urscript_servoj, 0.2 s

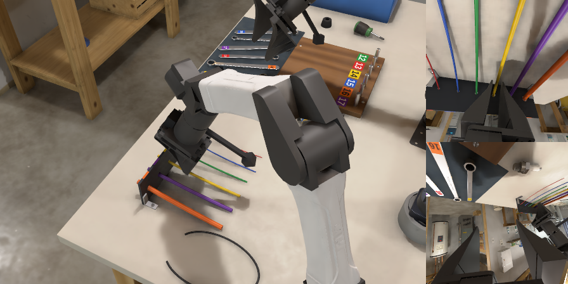R joints 5 8 106 24 54 -35, 481 -182 129, 49 63 -60, -81 59 -3, 75. L joints 23 24 96 39 105 27, 457 159 34, 42 10 -90, -14 99 5, 18. Camera 56 643 780, 39 -56 -73, -83 -56 -2
servoj([0.0911, 0.1384, 1.8498, 0.4188, 0.9459, -0.6143]) # right
rq_move(0) # right
servoj([0.3977, 0.4238, 1.6674, 0.6883, 1.8313, 0.4785]) # left
rq_move(194) # left

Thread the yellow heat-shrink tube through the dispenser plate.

servoj([0.3977, 0.4237, 1.6673, 0.6922, 1.8313, 0.4789]) # left
